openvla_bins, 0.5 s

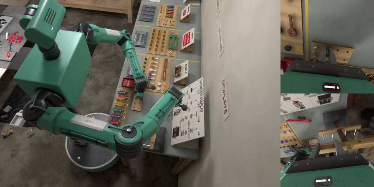R 124 110 1123, -21 48 85, -16 84 -52, 50. L 3 33 1459, -1 52 85, -17 84 -52, 10. Base. Camera 1299, 1 -52 -85

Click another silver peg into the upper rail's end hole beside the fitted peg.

128 128 128 128 128 128 117 131 123 90 123 155 112 0 128 128 128
